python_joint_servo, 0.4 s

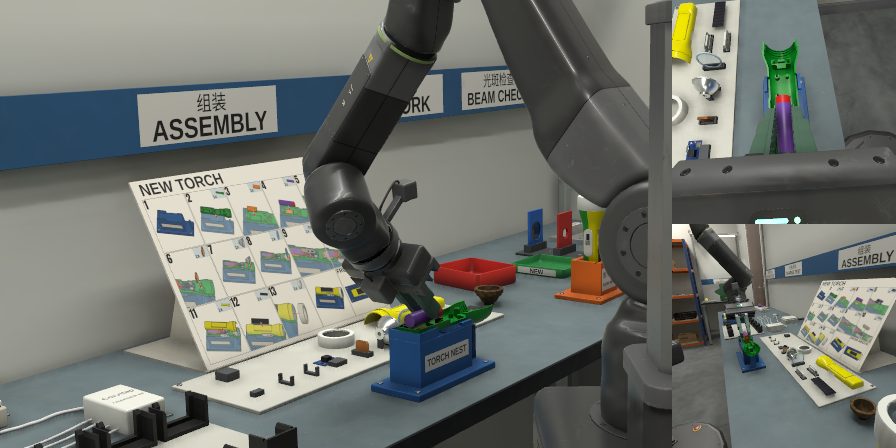R joints -54 43 98 121 -57 131, 398 253 907, 59 -42 -69, -58 -82 0, 16. Torso joints 478. Base. Camera -919 222 1240, 98 11 -16, 10 -99 -4
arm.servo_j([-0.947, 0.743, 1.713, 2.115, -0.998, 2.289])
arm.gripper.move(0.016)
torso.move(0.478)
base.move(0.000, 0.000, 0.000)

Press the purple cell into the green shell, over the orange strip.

arm.servo_j([-0.947, 0.772, 1.714, 2.103, -0.973, 2.321])
arm.gripper.move(0.009)
